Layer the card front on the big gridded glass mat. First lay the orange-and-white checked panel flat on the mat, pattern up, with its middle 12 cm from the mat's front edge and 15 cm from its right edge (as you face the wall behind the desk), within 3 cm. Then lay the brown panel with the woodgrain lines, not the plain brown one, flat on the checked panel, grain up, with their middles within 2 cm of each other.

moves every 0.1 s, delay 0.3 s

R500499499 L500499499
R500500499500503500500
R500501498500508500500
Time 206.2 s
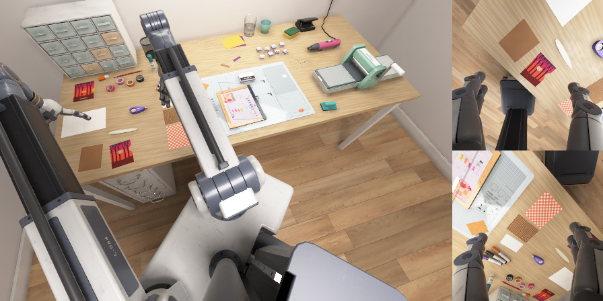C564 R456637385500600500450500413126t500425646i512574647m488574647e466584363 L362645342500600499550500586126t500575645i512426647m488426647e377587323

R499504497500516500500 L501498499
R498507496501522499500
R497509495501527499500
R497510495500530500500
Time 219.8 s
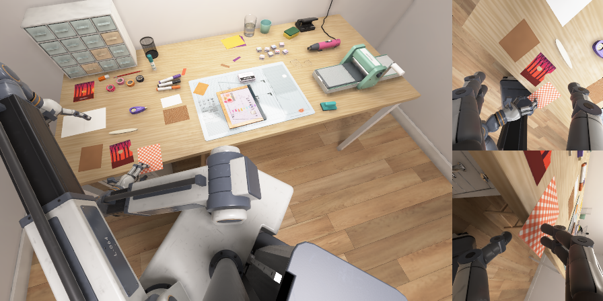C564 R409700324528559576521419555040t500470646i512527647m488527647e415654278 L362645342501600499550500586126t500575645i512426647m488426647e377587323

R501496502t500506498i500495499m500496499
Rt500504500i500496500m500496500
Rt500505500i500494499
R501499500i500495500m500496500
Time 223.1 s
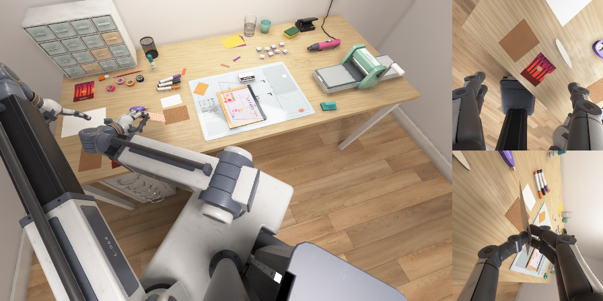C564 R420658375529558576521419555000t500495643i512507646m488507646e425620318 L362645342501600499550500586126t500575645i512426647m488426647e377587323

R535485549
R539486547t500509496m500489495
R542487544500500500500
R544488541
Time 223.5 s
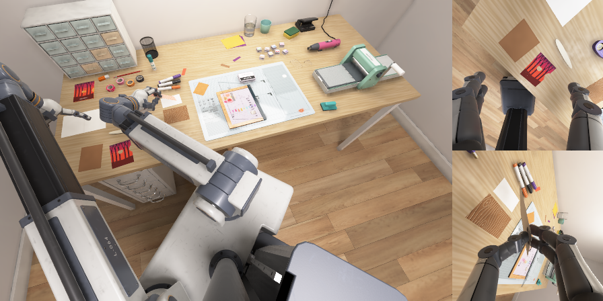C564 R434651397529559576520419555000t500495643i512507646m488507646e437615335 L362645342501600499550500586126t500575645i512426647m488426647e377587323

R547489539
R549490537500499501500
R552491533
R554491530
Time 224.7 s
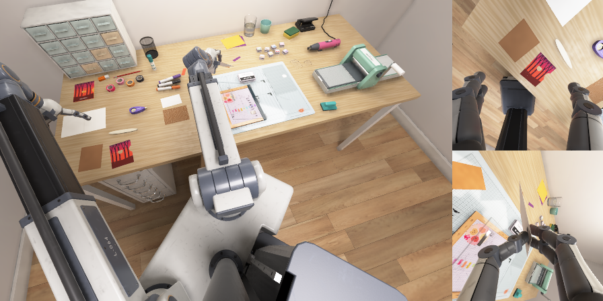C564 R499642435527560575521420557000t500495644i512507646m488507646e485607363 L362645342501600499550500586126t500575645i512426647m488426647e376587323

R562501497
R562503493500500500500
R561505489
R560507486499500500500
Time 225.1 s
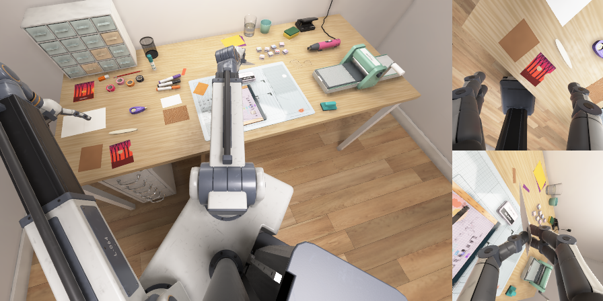C564 R529643436527560575520420557000t500495644i512507646m488507646e510607364 L362645342501600499550500586126t500575645i512426647m488426647e376587323

R559509483t500508497
R557512480
R555517476
R551522474
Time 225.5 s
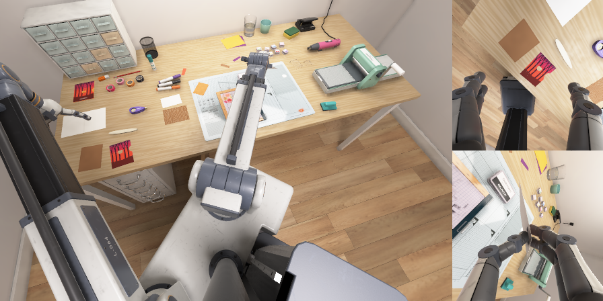C564 R555646430526561575520421558000t500495644i512507646m488507646e530610360 L362645342501600499550500586126t500575645i512426647m488426647e376587323

R543528475
R533532479
R520531485499500500500
R509524492
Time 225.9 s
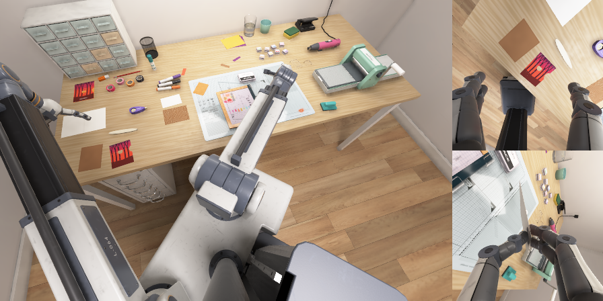C564 R576656419526561575520421557000t500494644i512507646m488507646e547617352 L362645342501600499550500586126t500575645i512426647m488426647e376587323

R503513497
Ri500488494m500489494
R500499499
hold
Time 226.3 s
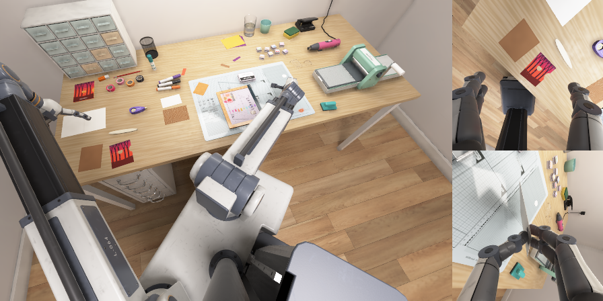C564 R582667415526561574520421558000t500494644i512507646m488507646e551625349 L362645342501600499550501586126t500575645i512426647m488426647e376587323

hold
hold
R499498499
R498497499
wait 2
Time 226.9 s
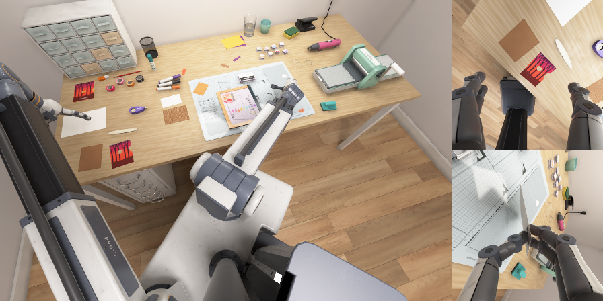C564 R582667415526562574520421558000t500494644i512507646m488507646e551625349 L362645342501600499550501586126t500575645i512426647m488426647e376587323

hold
R502508498
R503517495
R501522489499500501500
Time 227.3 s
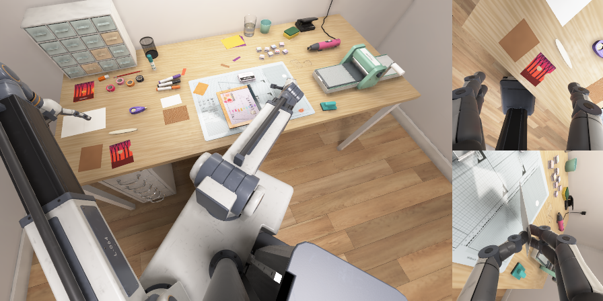C564 R581667415526562574520421558000t500494644i512507646m488507646e551625349 L362645342501600499550501586126t500575645i512426647m488426647e376587323

R496522484497500501500
R494524482495500501500
R495524483494500502500
R496524486495500502500
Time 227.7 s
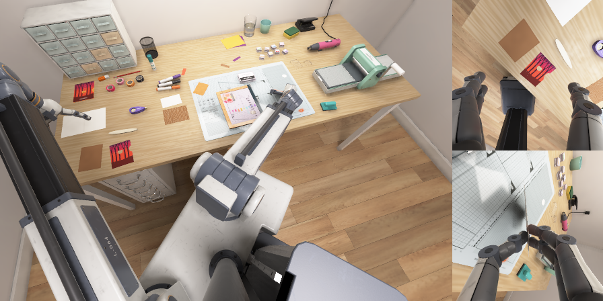C564 R581676411526563573521423560000t500494644i512507646m488506646e551631347 L362645342501600499550501586126t500575645i512426647m488426647e376587323

R497523489496500502500
R498519492496500501500
R499515495497500501500
R499512496497500501500t500513494i500490495m500491496
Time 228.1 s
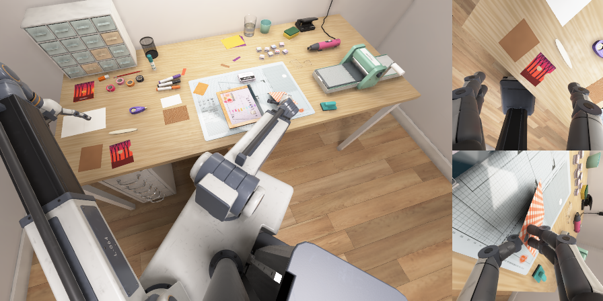C564 R579687406524569569523427565000t500492645i512506646m488506645e550637344 L362645342501600499550501586126t500575645i512426647m488426647e376587323

R499510497t500511495i500492496m500493497
R500503500497500501500t500504498i500497499m500497499
R501497503496500501500t500500499i500500501m500501500
R501496504494500502500t500499499i500502500m500502500
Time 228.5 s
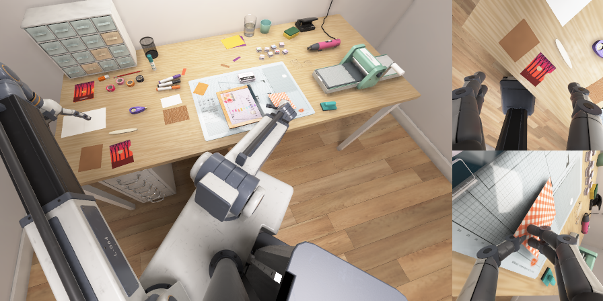C564 R579692404524570567523429566001t500489647i512507645m488507645e550641344 L362645342501600499550500586126t500575645i512426647m488426647e376587323

R501497503492500503500t500502499i500501500m500501500
R501497500491500503500t500501499i500501499m500501500
R500496498490500503500t500497499i500504500m500504500
R499497496489500504500t500488498i500515500m500516500
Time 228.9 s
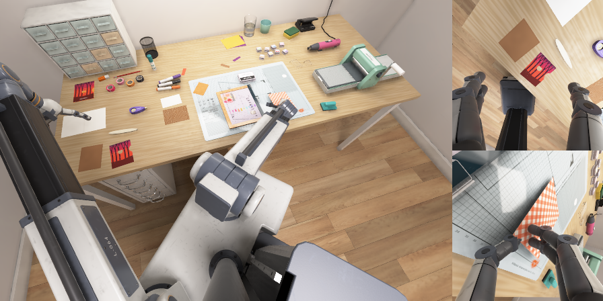C564 R579692406522576562525435571005t500486647i512509646m488509645e552638348 L362645342501600499550501586126t500575645i512426647m488426647e376587323

R498498493488500504500t500495499i500508501m500509501
R498497491488500503500t500491499i500512501m500513501
R497495491489500503500t500496500i500505501m500506501
R498490492490500503500t500489500i500512500m500512500
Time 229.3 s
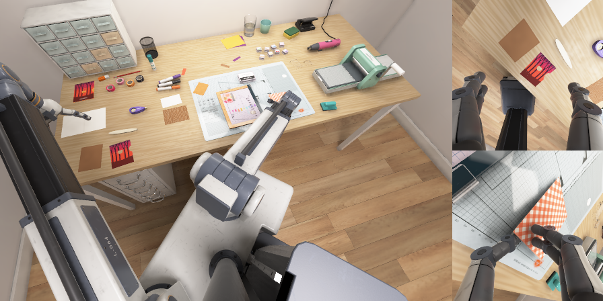C564 R579692404518584551528446579019t500480646i512516646m488516645e553634352 L362645342501600499550501586126t500575645i512426647m488426647e376587323

R497484493491500503500t500496500i500504500m500503500
R494475496494501502500t500492500i500509500m500508500
R488467498497503501500t500497500i500504500m500503500
R474462500497505501500t500491500i500510500m500509500
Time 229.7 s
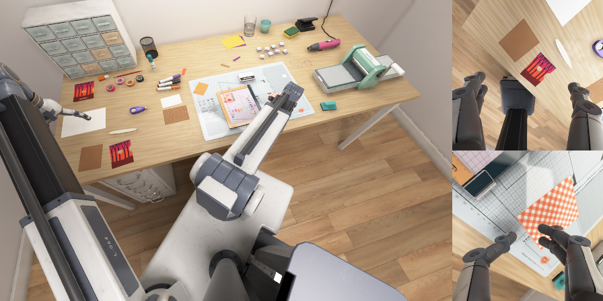C564 R577689400513592537530460587037t500472645i512526647m488527646e555629357 L362645342501600499550501586126t500575645i512426647m488426647e376587323

R460462500497508502500t500496500i500504500m500504500
R449467501496510502500t500489500i500510500m500511500
R444473500495511502500t500497500i500503500m500504500
R441479501495512503500t500489500i500511500m500511500
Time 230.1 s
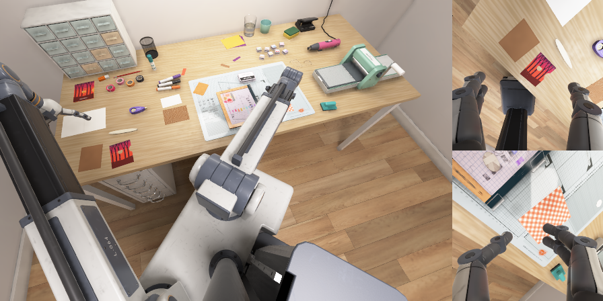C564 R567673400513594530538467586053t500464645i512535647m488534646e546615359 L362645342500600499550501586126t500575645i512426647m488426647e376587323

R440483501496512503500t500497500i500504500m500503500
R439486501496512503500t500489500i500511500m500511500
R439489500495513504500t500497500i500503500m500503500
R439492500495513504500t500489500i500511500m500511500
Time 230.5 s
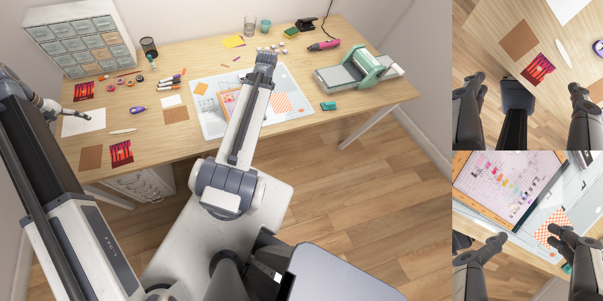C564 R545665401514596522552473581067t500457646i512541647m488542647e531608362 L362645342500600499550501586126t500575645i512426647m488426647e376587323

R438494501496512504500t500497500i500504500m500504500
R438496501496512505500t500489500i500511500m500511500
R438499500496513505500t500497500i500503500m500503500
R438501500496513505500t500490500i500510500m500510500
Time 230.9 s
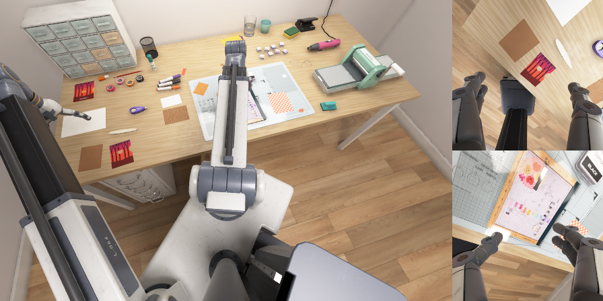C564 R515661402513598513569482570086t500448646i512551647m488551647e506603369 L362645342500600499550501586126t500575645i512426647m488426647e376587323

R438503500497513505500t500498500i500502500m500502500
R439505500497512506500t500491500i500509500m500509500
R439507500497512506500t500495500i500502500m500502500
R440510500497512506500t500490499i500510499m500510499
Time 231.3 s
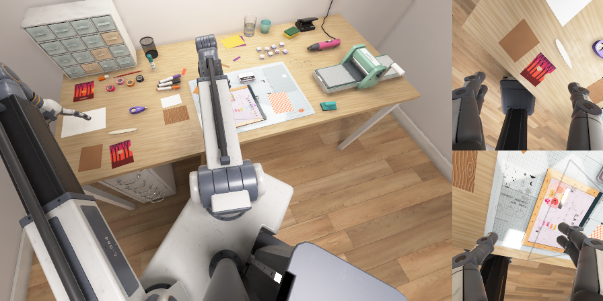C564 R488662403508600505582490557101t500440646i512559647m488559647e487603375 L362645342500600499550501586126t500575645i512426647m488426647e377587323

R441514500498512506500t500495500i500502499m500503499
R443519500498512505500t500492500i500510500m500510500
R445523500498512505500i500509500m500508500
R453530500499510505500t500495500i500508500m500507500
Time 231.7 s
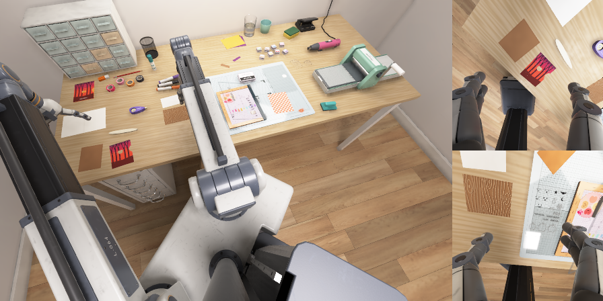C564 R462667404501600500591499541116t500432646i512565647m488566647e469607379 L362645342501600499550501586126t500575645i512426647m488426647e377587323

R464534499500507504500t500497500
R478531499500504503500
R490523499500502502500
R498512499
